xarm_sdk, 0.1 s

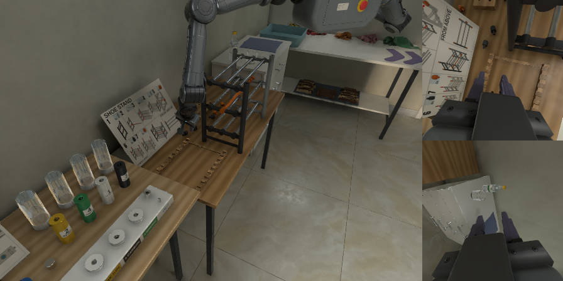R 520 -252 468, 67 55 -50, 37 34 87, 40. L 25 643 178, 50 -11 -86, -65 -70 -29, 36. Base. Camera -926 878 862, 74 -27 -62, -34 -94 0
right.set_servo_cartesian([519.7, -252.0, 467.7, 119.9, 1.4, 130.0])
right.set_gripper_position(361)
left.set_servo_cartesian([24.8, 642.9, 177.9, -161.1, -25.0, -51.3])
left.set_gripper_position(324)
base.move(0.0, 0.0, 0.0)

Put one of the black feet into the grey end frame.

right.set_servo_cartesian([520.3, -252.6, 468.0, 120.0, 1.5, 130.0])
left.set_servo_cartesian([25.4, 642.2, 177.9, -161.1, -25.0, -51.3])
base.move(5.0, 40.7, -4.5)
